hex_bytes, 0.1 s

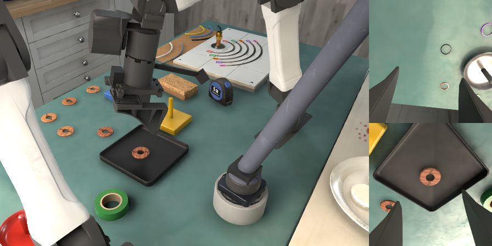R -61 408 574, -19 98 -7, 35 0 -94, 75. L -371 389 477, 3 100 1, -63 3 -78, 75. Camera 505, 2 59 81, 100 -3 0

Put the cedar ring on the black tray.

done
